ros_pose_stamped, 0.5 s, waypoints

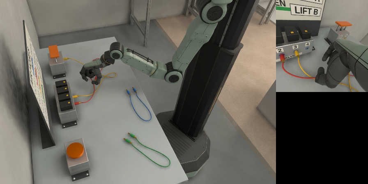R 513 -369 70, 32 11 -94, 29 -96 -2, 13, tips 22 34 129, 23 79 130, 8 52 89, -14 49 79. Base. Camera 995 446 1013, -50 -46 -74, -72 69 5
pose: {position: {x: 0.5133, y: -0.3687, z: 0.0696}, orientation: {x: -0.975, y: -0.142, z: -0.169, w: 0.034}}
gripper: {position: 0.0126}
thumb: {thumb_x: 0.0220, thumb_y: 0.0340, thumb_z: 0.1286}
index: {index_x: 0.0231, index_y: 0.0789, index_z: 0.1303}
middle: {middle_x: 0.0084, middle_y: 0.0525, middle_z: 0.0891}
ring: {ring_x: -0.0136, ring_y: 0.0485, ring_z: 0.0794}
base: {forward: 0.0000, left: 0.0000, turn_left: 0.000}

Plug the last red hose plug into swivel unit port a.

pose: {position: {x: 0.4237, y: -0.4455, z: 0.0482}, orientation: {x: -0.883, y: -0.428, z: -0.173, w: 0.083}}
gripper: {position: 0.0132}
thumb: {thumb_x: 0.0219, thumb_y: 0.0339, thumb_z: 0.1286}
index: {index_x: 0.0234, index_y: 0.0790, index_z: 0.1309}
middle: {middle_x: 0.0083, middle_y: 0.0523, middle_z: 0.0885}
ring: {ring_x: -0.0136, ring_y: 0.0481, ring_z: 0.0792}
